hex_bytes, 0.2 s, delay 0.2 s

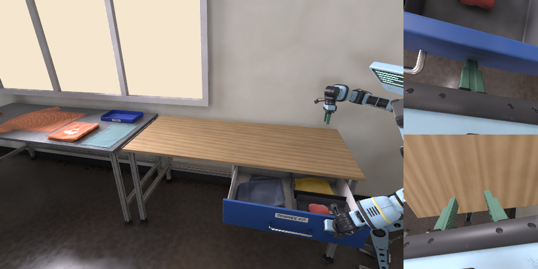R 857 653 1501, -2 100 -10, 25 10 96, 50. L 620 953 823, 15 84 52, 97 -1 -26, 0. Base. Camera 1031, -1 44 90, 100 3 0

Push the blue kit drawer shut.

8008008008008008008CA8D580089080280F7FAFFF800800800
